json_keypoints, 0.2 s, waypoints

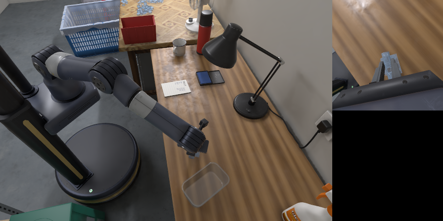R 201 -636 771, 39 14 -91, 35 -94 1, 20. Camera -181 -812 1520, 49 40 -77, 60 -80 -3
{"arm": {"points": [154.5, -652.3, 880.6, 194.3, -617.1, 771.2, 208.1, -654.3, 771.5]}}

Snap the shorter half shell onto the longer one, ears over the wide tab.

{"arm": {"points": [154.9, -651.4, 873.1, 198.3, -625.6, 763.8, 205.2, -644.4, 763.9]}}
